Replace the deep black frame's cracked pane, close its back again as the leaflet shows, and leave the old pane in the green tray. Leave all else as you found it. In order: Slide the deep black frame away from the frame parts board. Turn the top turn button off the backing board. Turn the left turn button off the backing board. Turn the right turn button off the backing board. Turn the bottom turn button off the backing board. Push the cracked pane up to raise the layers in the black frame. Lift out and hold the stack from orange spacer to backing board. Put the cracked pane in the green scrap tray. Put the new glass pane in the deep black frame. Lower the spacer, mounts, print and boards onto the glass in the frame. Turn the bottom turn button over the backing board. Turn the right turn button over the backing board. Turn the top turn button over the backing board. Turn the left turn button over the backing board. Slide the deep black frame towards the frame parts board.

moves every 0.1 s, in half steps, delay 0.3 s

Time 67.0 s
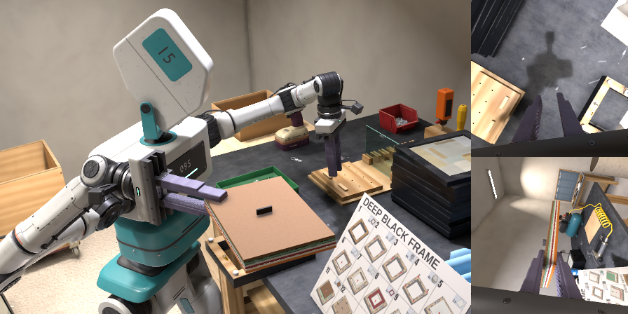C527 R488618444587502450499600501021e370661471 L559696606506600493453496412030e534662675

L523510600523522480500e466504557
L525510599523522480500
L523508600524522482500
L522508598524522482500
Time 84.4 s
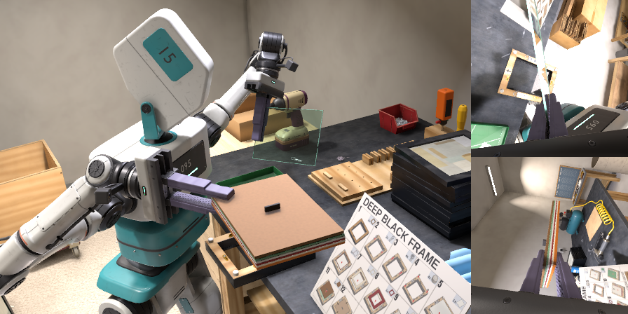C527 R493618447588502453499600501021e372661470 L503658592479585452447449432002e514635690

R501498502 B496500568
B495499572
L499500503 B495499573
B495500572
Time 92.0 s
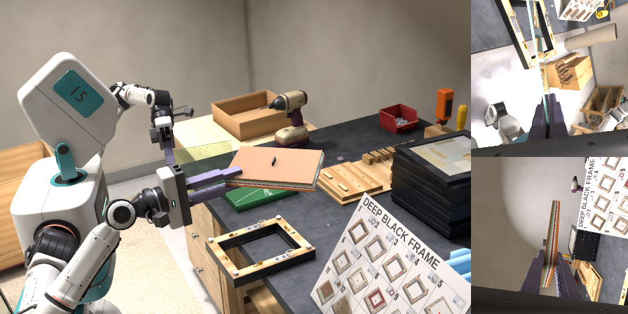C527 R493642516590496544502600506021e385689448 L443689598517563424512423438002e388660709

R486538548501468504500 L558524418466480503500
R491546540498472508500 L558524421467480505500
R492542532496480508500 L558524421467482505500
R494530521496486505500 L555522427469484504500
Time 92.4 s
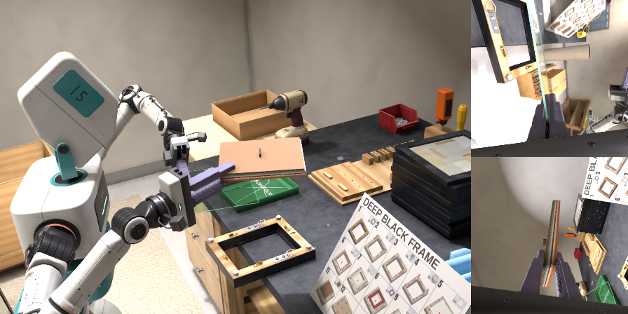C527 R488646529575493565501600509021e385691448 L456695580525543413522410462002e401662703

R498516511498492504500 L533512456481490501500
R498504504 L512504485
L500498500499498498500
hold
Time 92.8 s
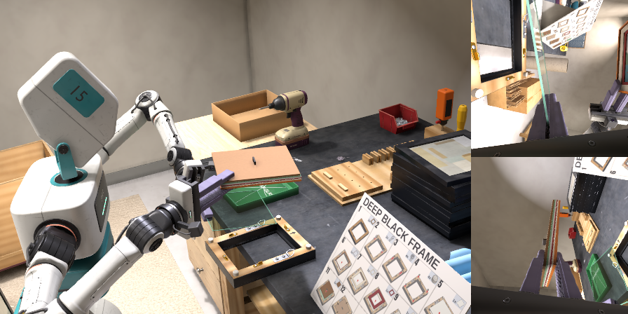C527 R486655536563500577494600506021e387690448 L468700562535523409530405488002e416665690

hold
hold
hold
hold
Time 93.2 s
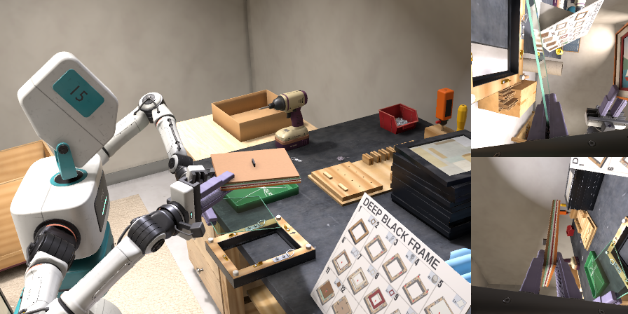C527 R486656536563501578492600505021e387689448 L470701561538520410530405492002e418665688

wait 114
L505498489485496496500e516534499
L508498480470492491500
L510500479463490491500
L510500479464488493500
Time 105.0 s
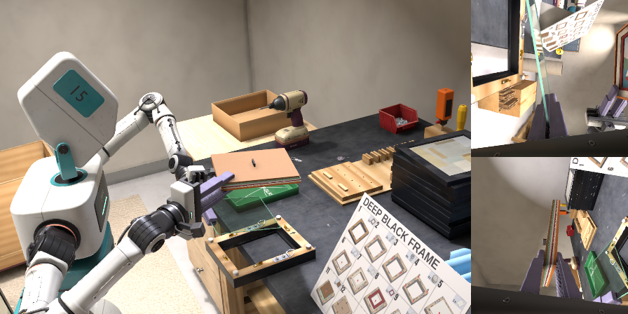C527 R486656536563501578492600505021e387689448 L470701560538518409530405493002e418665688

L508500480464488493500
L509502482466490492500
L507514486473494492500
L503526491484496494500e512556475
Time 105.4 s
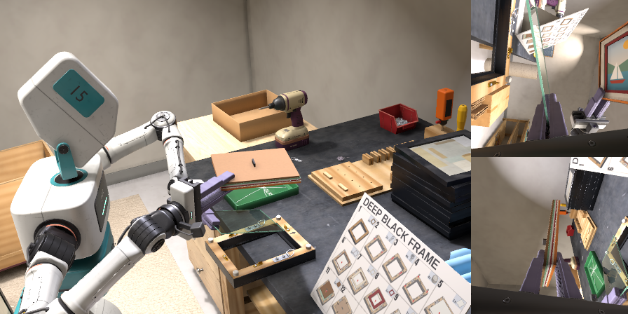C527 R486656536563501578492600505021e387689448 L473701555547488412523406525002e427686684

L498538497492496496500
L494546499501500497500
L492544503510504501500
L491540504521506503500
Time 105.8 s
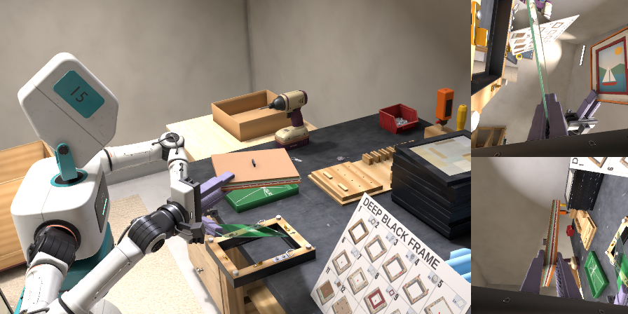C527 R486656536563501578492600505021e387690448 L474705553549474417517409538002e429699680

L488540501528508503500
L491542497531508503500e501450504
L492542496527506504500
L494534494520504501500
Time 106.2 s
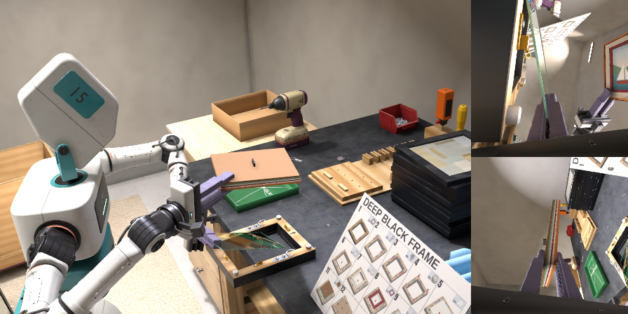C527 R486656536563501578492600505021e387690448 L471716553545486412520405526002e429699681

L498524497512502499500
L498512497505500497500
hold
hold
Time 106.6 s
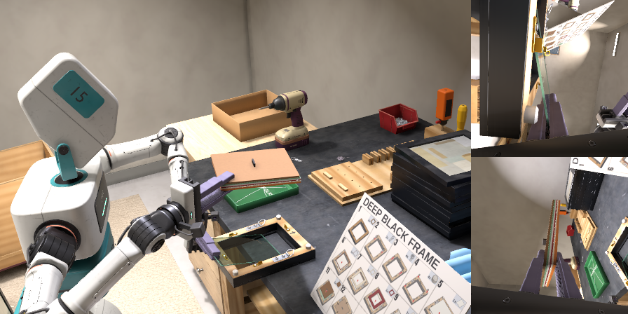C527 R486656536563501578492600505021e387690448 L470723552542499409523403511002e429694681

hold
hold
hold
L501498502
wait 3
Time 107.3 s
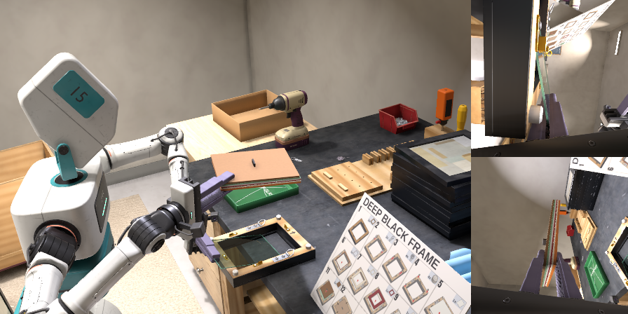C527 R486656536563501578492600505021e387690448 L470724551542500409521403510002e429693680

hold
L500500500500500500515
L500500500500500500511
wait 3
R501512504498496501500 L482494491
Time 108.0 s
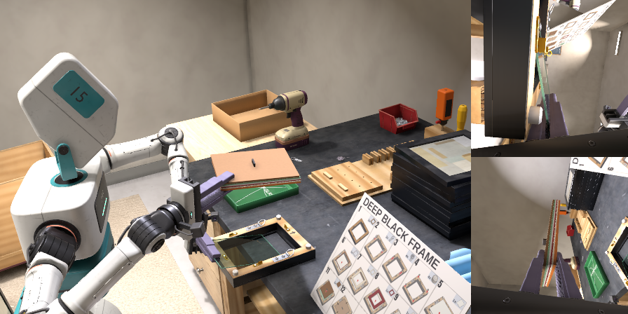C527 R486656536563501578492600505021e387690448 L470724552543500409522403510012e429693680

R501530512496492505500 L457488478
R502556518492486513500 L461490481
R503578522486480519500 L483496492
R507590524484480520500e526474509
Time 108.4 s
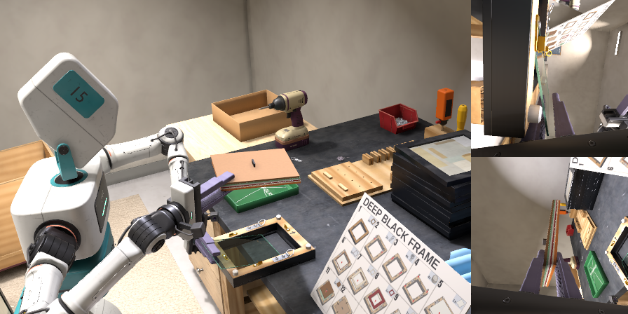C527 R486657537561502579492600504021e387689448 L469724551542500409522403510013e430693680

R506590527484482520500
R503582527487486516500
R504582531492490513500
R504572536496494508500
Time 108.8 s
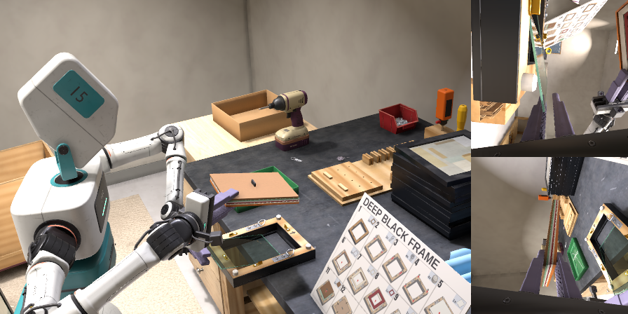C527 R487674541549518586479597492021e392686450 L464722548543500410522403510013e431690677

R502564539498496504500
R502552532
R502538525
R500520514
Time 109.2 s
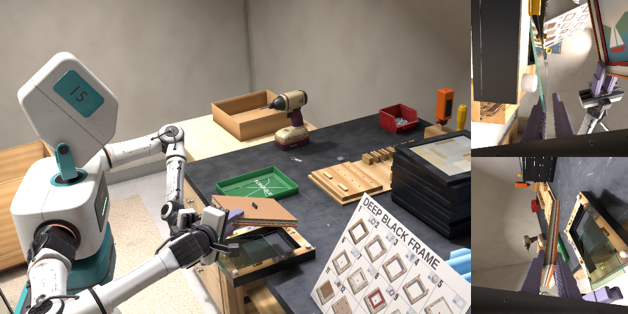C527 R488691548539529587470594482021e398683452 L464722548543500409522403510013e431691677

R499506506
hold
hold
hold
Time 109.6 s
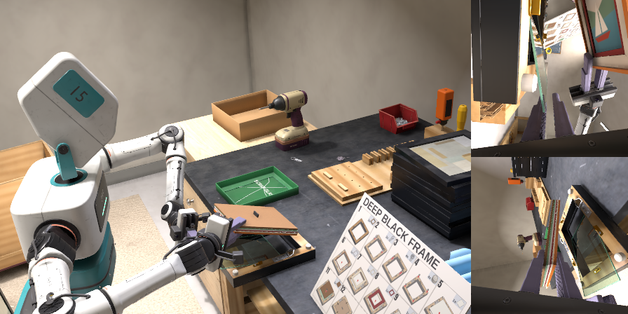C527 R489701554538530588469593481021e401683453 L464722548542500409522403510013e431691677

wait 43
Re500502500 L494520499486498493496e502558496
L489540498471498486493e498616489
L486550500466496484500e491630479
L486546500466496484487e488612467
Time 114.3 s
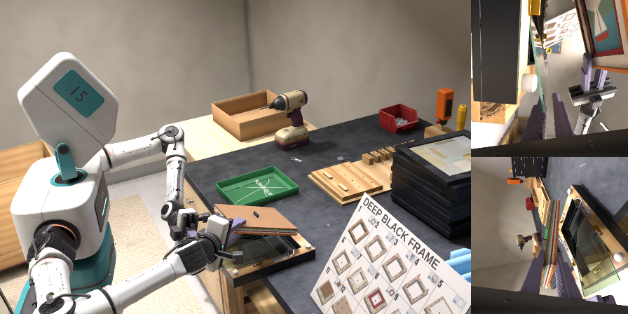C527 R489701554538530587469593481021e401683453 L464722548542500409522403510013e431691677

L489542502466494489500e486596461
L499536506465492494500e484584458
L511528509465490502500
L521522513467488508500
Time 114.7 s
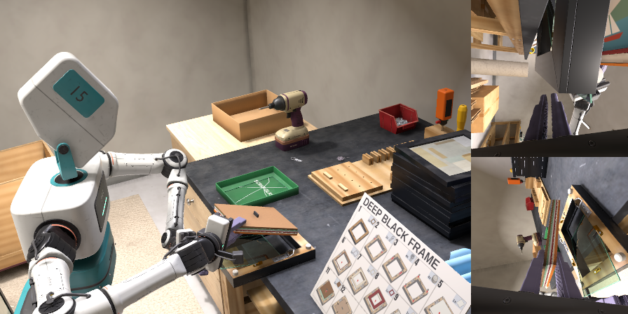C527 R489701554538530587469593481021e401683453 L461732548544474414510406533000e429715673

L527520516468486509500
L531520518469484511500
L534520518468484514500
L534518518468486514500
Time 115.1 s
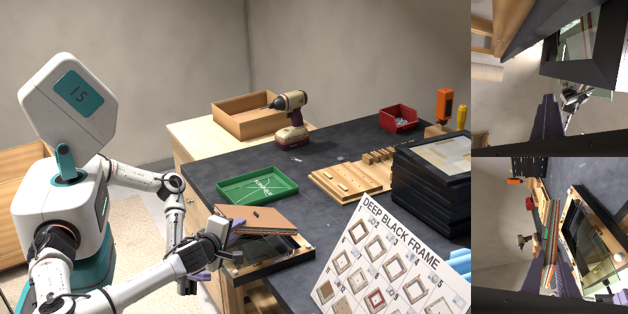C527 R489701554538530587469593481021e401683453 L463738550549453427507418557000e425732664

L534514518474488508500e484528455
L535512517483490499500
L538506518494492487500
L539498519503496479500
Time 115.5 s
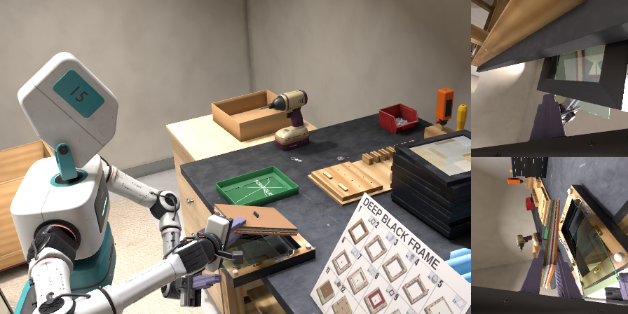C527 R489701554538530587469593481021e401683453 L470743554561442446506435576000e419743655

L542490520510498472500
L538482518515498468500
L525454512517500467500
L512430504513500469500e534450516
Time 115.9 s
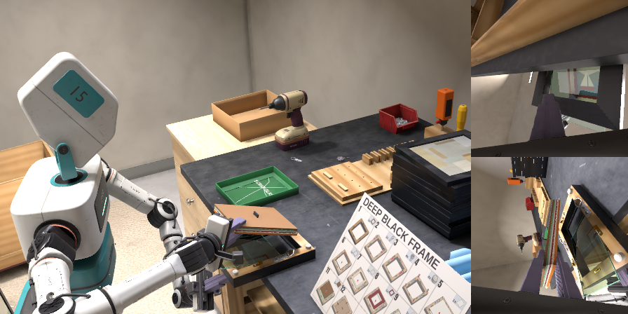C527 R489701554538530587469593481021e401683453 L479744558558434453497440580000e419745647

L504440502508500480500
L500462500
L507482503490496507500
L516496506477494516500
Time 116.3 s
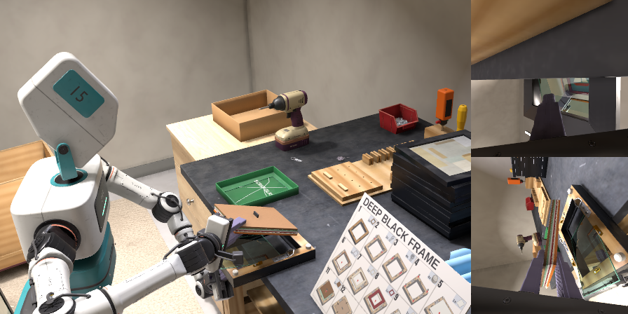C527 R489701554538530587469593481021e401683453 L485734561541427446481435573000e424738647

L520504508472494519500
L521504510472494519500
L521506510471494522500
L519508507474494519500
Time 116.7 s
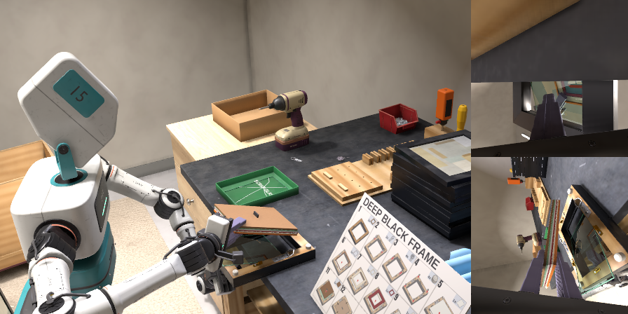C527 R489701554538530587469593481021e401683453 L486730561545425452481439577000e425737647

L508514504
L497516499502502499500
L489510495515504490500
L484502494523504484500
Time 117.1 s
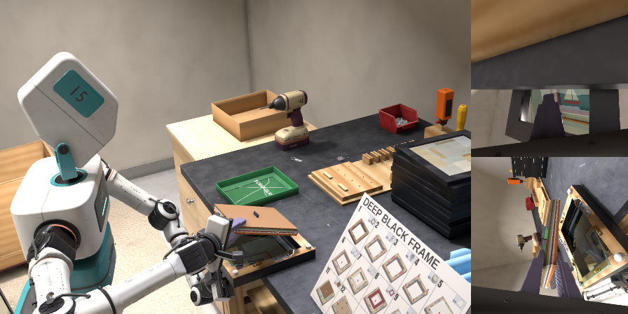C527 R489701554538530587469593481021e401683453 L491731563558424470485454588000e421743639

L483496492525506483500e520478530
L484494494525506483500e523472531
L483496492525506483500
L484496494522504483500
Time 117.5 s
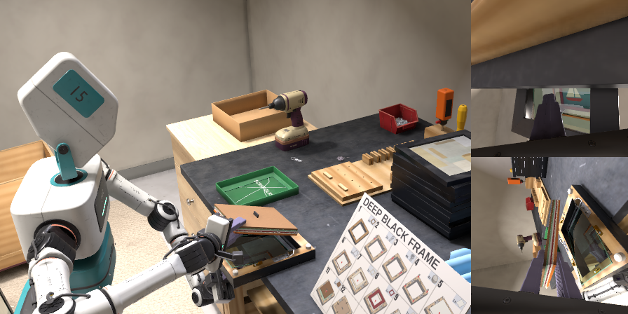C527 R489701554538530588469593481021e401683453 L489733563553424462484448584000e421742641

L488486496516502487500
L493478497506502494500
L504484502490498507500
L513494506477496516500
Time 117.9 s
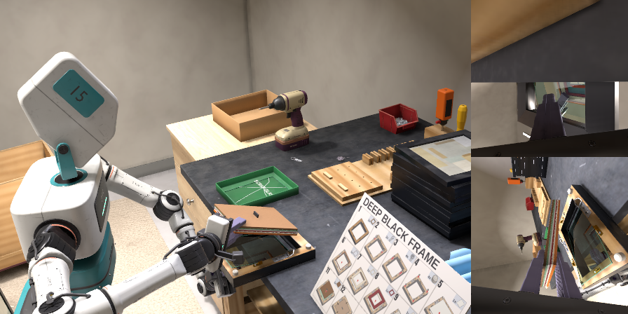C527 R489701554538530587469593481021e401683453 L485732561540426446479435573000e426736649

L519502507470494520500
L520504508469494523500
L520504508471494522500
L518504509473494521500
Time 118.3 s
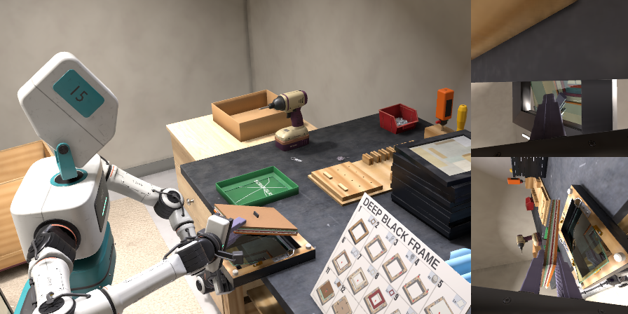C527 R489701554538530587469593481021e401683453 L486729562544425451481439577000e425737647

L511504505483496514500
hold
hold
hold
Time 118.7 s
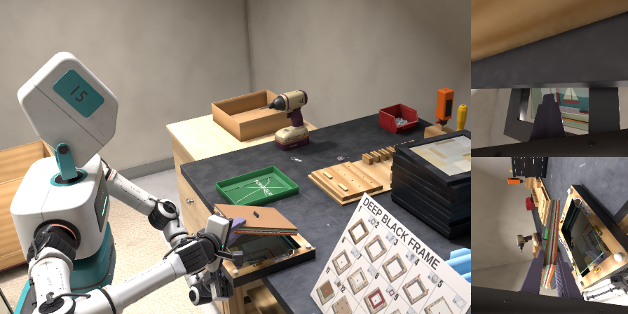C527 R489701554538530587469593481021e401683453 L490730563559424471486455588000e420743640

hold
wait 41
R502518506496502501500
R505536511492502503500
R504538509494500502500
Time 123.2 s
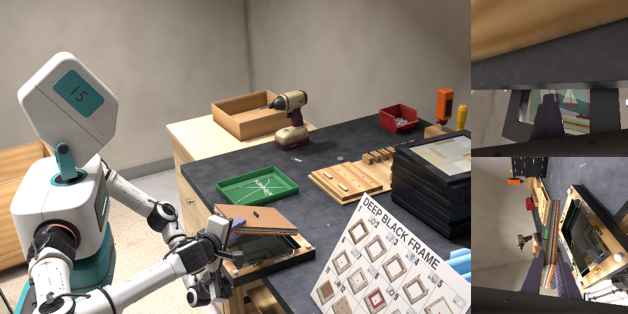C527 R489701554538530587469593481021e401683453 L491731563560425473486457589000e420743639

R501532502
R498518504502500499500
R497508507506500501500
R498508501509500503500
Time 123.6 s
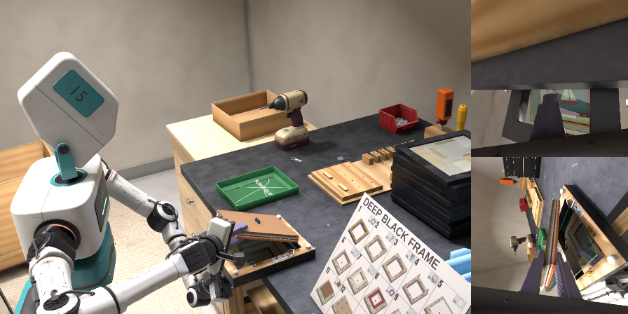C527 R489707556538535586467592477021e403682454 L491731563560425473486457589000e420743639

R501514494512500504500
R501516494509500503500
R501516497
R500514500
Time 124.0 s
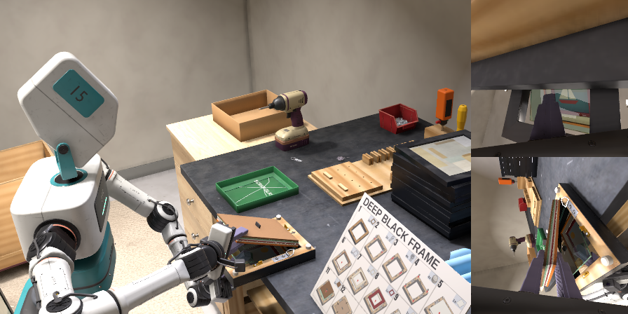C527 R489710556538533586466592480021e403684454 L491731563560425473486457589000e420743639

R502512499
R503506498501500502500
R502502496501500504500
R503500498e501490502
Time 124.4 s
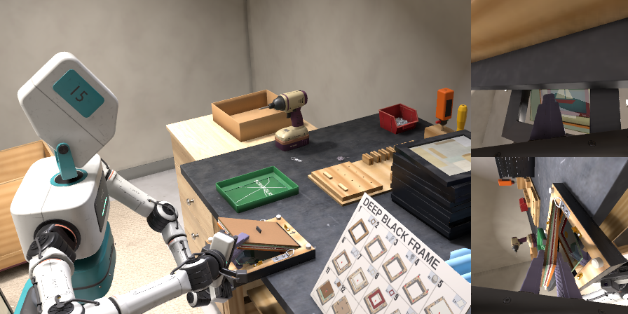C527 R489714555537531588465592483021e403686453 L491731563560425473486457589000e420743639

Le506494498
hold
R502502499
hold
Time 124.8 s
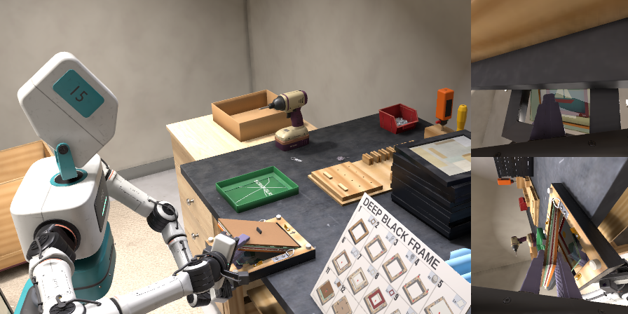C527 R490715555536530588464592483021e404686454 L491731563560425473486457589000e421743639

hold
hold
hold
hold
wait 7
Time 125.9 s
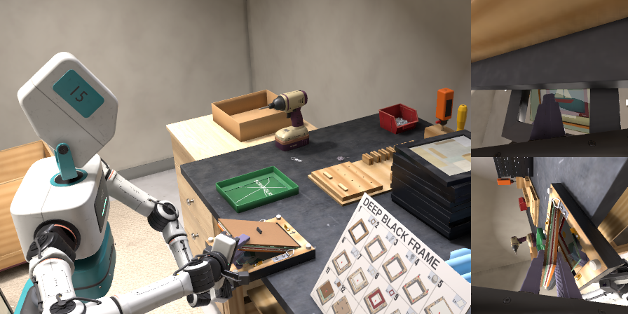C527 R490715555536531588464592483021e404686454 L491731563560425473486457589000e421742639

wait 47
R502500499501502502519
hold
hold
hold
hold
R498500501
R498500501498500501500
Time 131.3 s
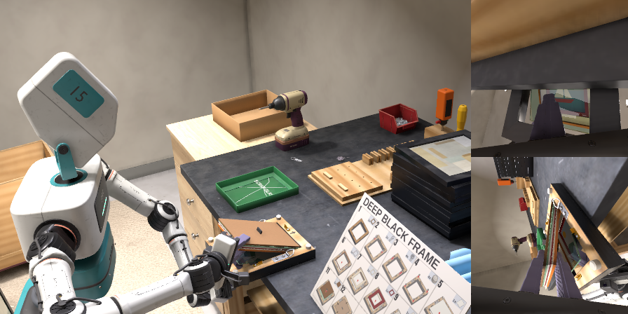C527 R490715555536530588464592483021e404686454 L491731563560425473486457589000e421742639

R500502500495500511500
R500504500492500520500
R500504500489500524500
R502506499488500525500
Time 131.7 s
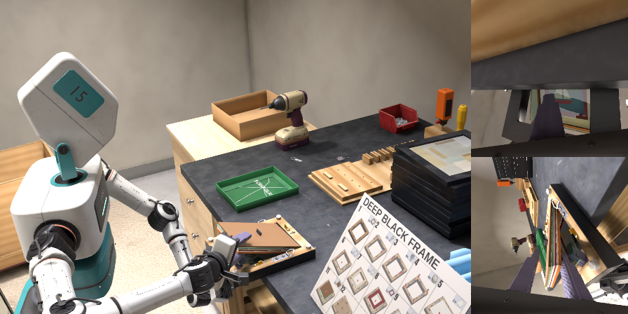C527 R490715555537531588463591483040e404685454 L491731563560425473486457589000e421742639

R501506497488502525500
R499504496488502525500 L501498502
R492494496491500516500e506490506 L501494502
R485486496e491504494 L503490501
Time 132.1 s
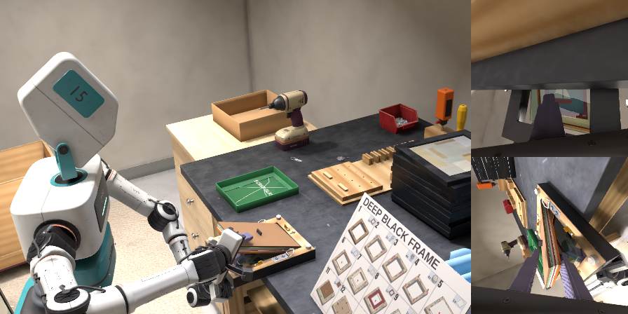C527 R490716555530543585448582477040e407680456 L491731563560425473486457589000e421742639

R480482492 L502490499
R483480492 L502488499
R489488495 L503482501
L507474503
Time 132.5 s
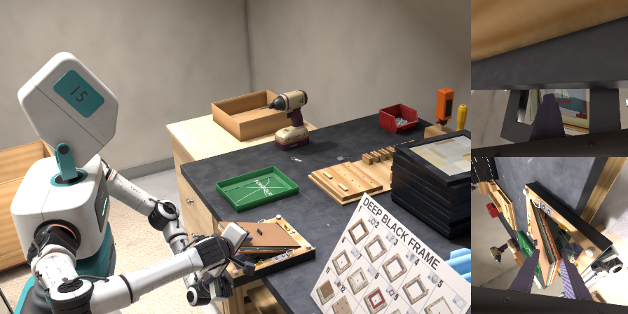C527 R489716554525552582439574472040e409677458 L491730564560425473486457589000e421742640

R498500501 L507474503
R497498499501500502500 L507476503
R484484494498500508500 L504482502
R472466487493498514500e494492499
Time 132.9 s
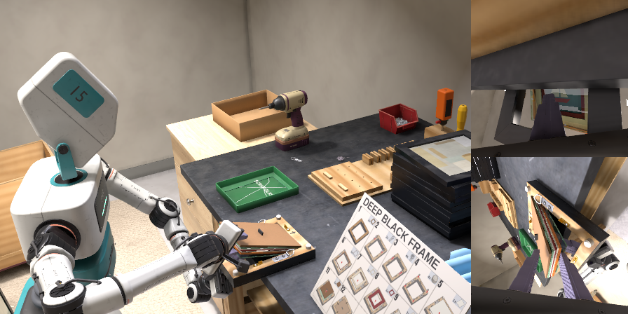C527 R486713552525552582439574472040e406677456 L492726564561425473487457589000e422741642

R471480493484490508500
R478504503479478497500 L500500500
R483514507477472491500 L499506498
R484516506477470491500 L496514498
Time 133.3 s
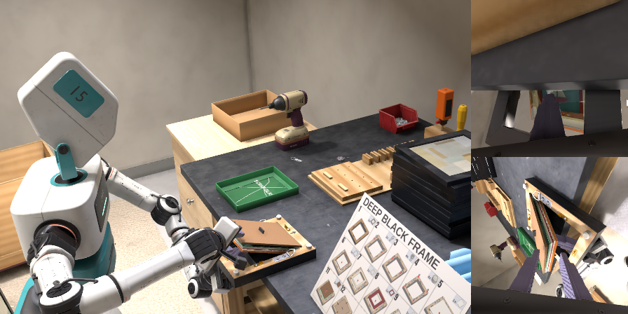C527 R483709551522555581435570470040e405677456 L493723564560425473486457589000e423739643

R484514506477472491500 L494518499
R484514506476472492500 L494518499
R483514504474472491500 L496518498
R485514503476472489500e522470529 L496518498
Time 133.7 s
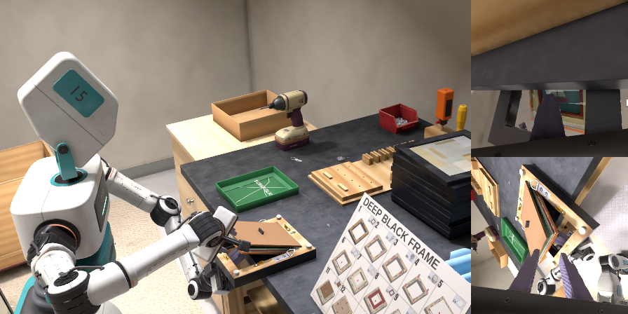C527 R479711552510567574446566448040e410672460 L492725564560425473486457589000e423740642

R485512503477470491500 L496510498
R486514504477470491503
R486514504477472491500
R485514503476472489500
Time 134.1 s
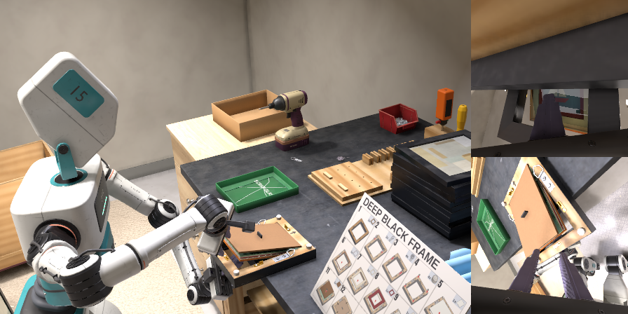C527 R475714553501579561464557426040e415667466 L491729563560425473486457589000e421742640

R487512502476472489500
R487512502477472491500
R487512502477472491500
R487512502476472489500e513472534
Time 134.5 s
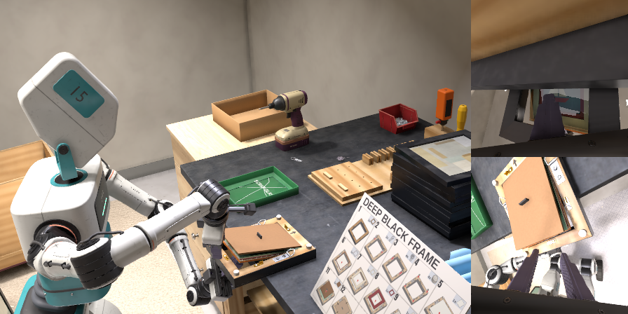C527 R472717553495589545486544412043e420662472 L491729563561425473486457589000e421743640

R488512503476472489500e512472536
R489512502477472491500e512476536
R488512501477472491500
R488510501477472491500
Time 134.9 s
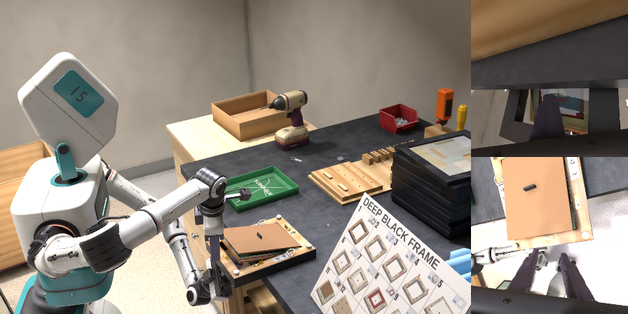C527 R470720554494596528509528404043e424657479 L491729563561425473486457589000e421743640

R496512505480474492500
R506518508483480492500
R519526511489488495500
R531530513
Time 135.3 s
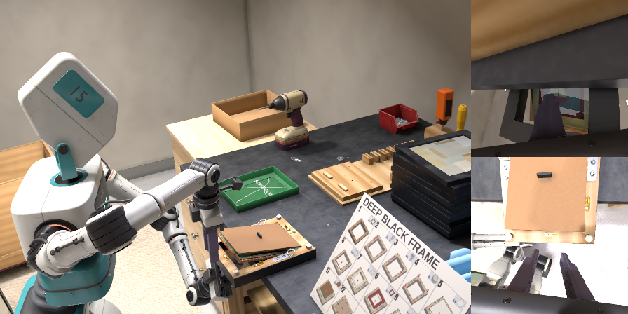C527 R467722554497600509531510405043e426652486 L491729563561425473487457589000e421743640

R524522511
R508508504500500500500
hold
R500500500
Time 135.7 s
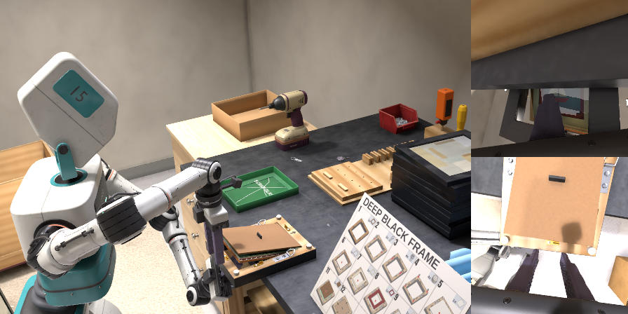C527 R471728556500600500541500409043e431652493 L491729563560425473487457589000e421743640

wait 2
R512498504500498500500 L502504499
R522498507500496500500 L501508497502498499500
R522500507 L501510497
R513500506 L499508498
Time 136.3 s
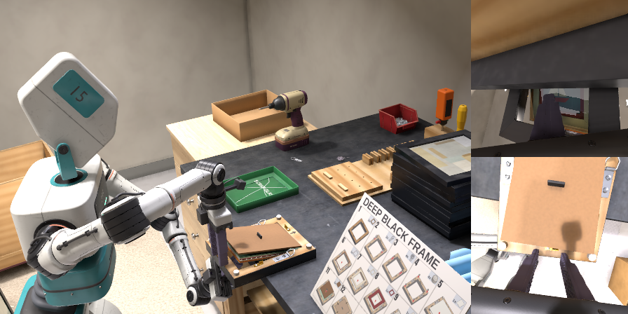C527 R472729557500600500541500409043e431653494 L491729563560425473486457589000e421743640

R507498503 L499508498501502502500
L499508498
L500510500503502501500
R501498502 L500512500
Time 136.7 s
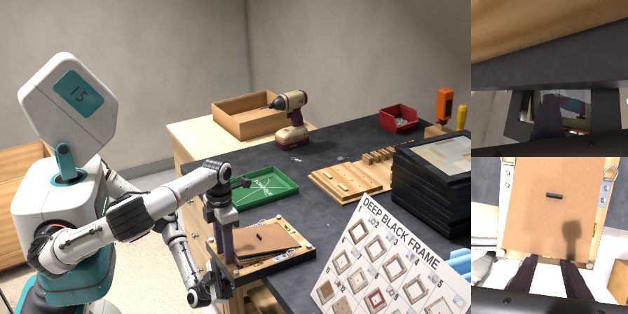C527 R476729558499600500543500410043e433654497 L491731563560425473485456589000e420743638

R500498500 L498514501501500502500
L497512499501500502500
L500510500
L500506500
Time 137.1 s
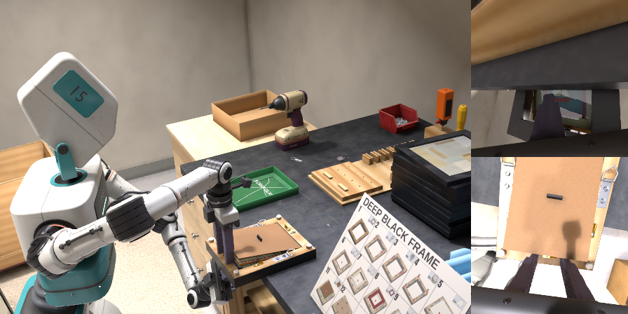C527 R476729558499600500543500410043e434654497 L491733563560426471487455588000e420744639

L500504500
L500504500
L500506500e501496497
L500508500e502494496
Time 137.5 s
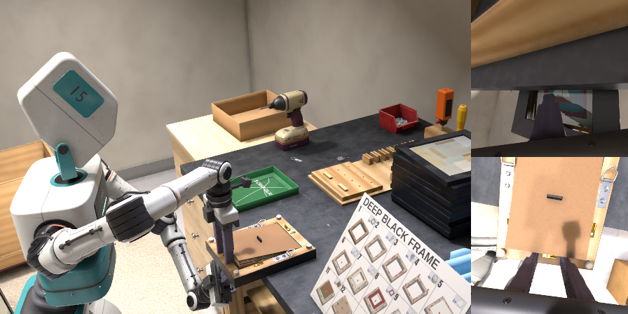C527 R476729558499600500543500410043e433654497 L490736563561426470487454588000e419745638

R498500501 L500510500e498498494
R496498498 L500512500503502501500e497502499
R492486496 L493514497508506504500
R487476494499500498467 L487518494514510507500
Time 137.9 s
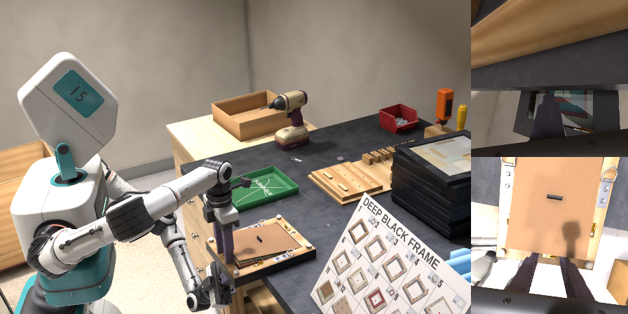C527 R476729558499600500543500410043e433654497 L490737563561426470487454588000e419745637

R480476492e482484488 L481520493517510508500
R475484488e480486484 L484518494516510506500
R482492491 L489512495509506503500
hold
